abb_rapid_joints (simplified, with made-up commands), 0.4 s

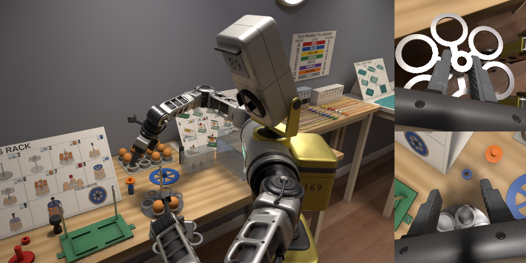R joints 97 52 -93 114 -112 81 73, 495 -215 1052, 46 -7 -88, -15 -99 0, 51. L joints 92 68 -111 135 -78 34 -36, 304 92 988, 3 -72 -70, -100 -3 0, 23. Torso joints 457. Base. Camera 198 770 1617, 6 -91 -41, -100 -7 0
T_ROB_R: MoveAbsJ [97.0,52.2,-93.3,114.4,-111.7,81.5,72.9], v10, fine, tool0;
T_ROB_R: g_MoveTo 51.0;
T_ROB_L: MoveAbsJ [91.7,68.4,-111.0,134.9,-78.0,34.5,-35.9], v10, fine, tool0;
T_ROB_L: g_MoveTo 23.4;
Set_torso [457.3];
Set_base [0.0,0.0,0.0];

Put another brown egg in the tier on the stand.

T_ROB_R: MoveAbsJ [94.4,58.9,-93.4,100.8,-110.0,72.6,54.0], v300, fine, tool0;
T_ROB_L: MoveAbsJ [91.7,68.4,-110.9,135.0,-77.8,34.5,-36.0], v10, fine, tool0;
T_ROB_L: g_MoveTo 0.0;
